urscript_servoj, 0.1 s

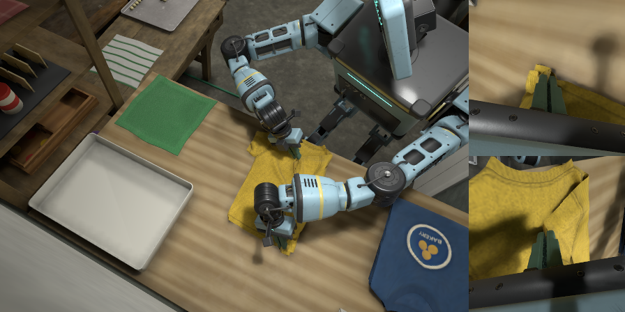R joints 98 40 -76 118 95 -67 51, 393 -39 28, -21 56 -80, -28 75 60, 3. L joints 119 -1 -102 41 73 -101 -115, 655 143 22, 2 52 -85, 40 -79 -47, 2. Torso joints 340. Base. Camera 931 161 991, -34 -32 -89, -74 67 4
servoj([1.7103, 0.6987, -1.3300, 2.0607, 1.6636, -1.1694, 0.8941]) # right
rq_move(249) # right
servoj([2.0738, -0.0203, -1.7787, 0.7212, 1.2768, -1.7579, -2.0044]) # left
rq_move(249) # left
set_torso([0.340])
set_base([0.000, 0.000, 0.0000])

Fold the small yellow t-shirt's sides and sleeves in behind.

servoj([1.7112, 0.7025, -1.3273, 2.0596, 1.6688, -1.1717, 0.8889]) # right
rq_move(216) # right
servoj([2.0733, -0.0325, -1.7783, 0.7001, 1.2761, -1.7572, -2.0138]) # left
rq_move(214) # left
